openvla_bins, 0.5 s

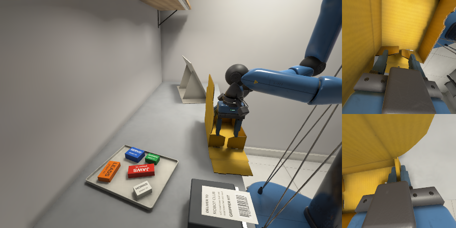R 211 2 853, -67 63 40, 12 -44 89, 13. L 220 72 651, -1 90 43, 99 6 -11, 59. Base. Camera 423, 0 -90 -44

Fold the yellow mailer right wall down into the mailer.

128 144 136 127 127 126 26 128 122 125 128 128 128 163 128 128 128
